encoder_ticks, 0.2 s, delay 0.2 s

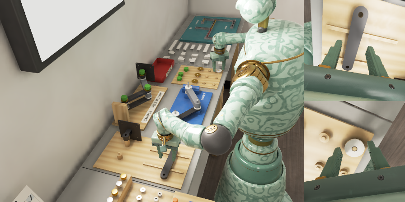R joints -8 61 4 112 94 -108 -75, 334 -454 24, 0 0 -100, -80 -60 0, 51. L joints 58 86 -74 121 101 -86 -25, 344 410 76, 0 0 -100, 100 6 0, 48. Torso joints 333. Base. Camera -27 1202 1018, 38 -71 -59, -91 -41 -8
1955,2745,2089,3321,3118,818,1193,51,2713,3024,1207,3420,3198,1072,1766,48,333,0,0,2048

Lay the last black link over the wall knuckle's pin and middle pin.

1955,2732,2092,3319,3110,812,1189,51,2714,3025,1208,3421,3199,1071,1766,48,333,0,0,2048
